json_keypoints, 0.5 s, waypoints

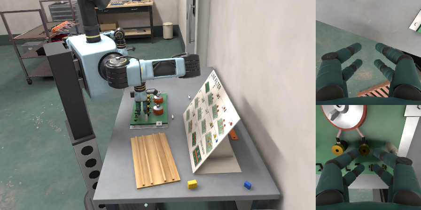R 226 -24 48, 0 0 -100, -48 -88 0, 20, tips 17 -21 133, 19 15 131, -19 15 131, -19 -16 131. L 298 404 149, 0 0 -100, -16 -99 0, 25, tips 19 20 131, 19 -20 131, -19 -20 131, -19 20 131. Base. Camera -152 -980 713, 38 76 -53, 88 -47 -6
{"right": {"points": [225.1, -24.3, 168.1, 235.3, -6.3, 48.2, 216.0, -41.8, 48.1], "thumb": [17.3, -21.2, 132.5], "index": [18.6, 15.4, 130.5], "middle": [-18.6, 15.1, 131.0], "ring": [-18.6, -15.7, 130.8]}, "left": {"points": [298.4, 403.9, 268.6, 294.4, 381.8, 148.6, 301.5, 425.9, 148.5], "thumb": [18.6, 20.4, 131.4], "index": [18.6, -20.4, 131.0], "middle": [-18.6, -20.1, 131.1], "ring": [-18.6, 20.0, 130.9]}, "base": [0.0, 0.0, 0.000]}

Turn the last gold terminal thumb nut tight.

{"right": {"points": [254.1, -19.9, 167.5, 262.7, -5.6, 47.5, 246.3, -35.5, 47.5], "thumb": [18.5, -15.3, 131.0], "index": [18.6, 15.0, 130.6], "middle": [-18.6, 15.9, 131.0], "ring": [-18.6, -16.0, 130.9]}, "left": {"points": [299.4, 402.7, 268.6, 295.4, 380.9, 148.6, 302.4, 425.0, 148.6], "index": [18.6, -20.2, 131.0], "middle": [-18.6, -19.8, 130.3], "ring": [-18.6, 19.7, 130.7]}, "base": [0.0, 0.1, 0.000]}
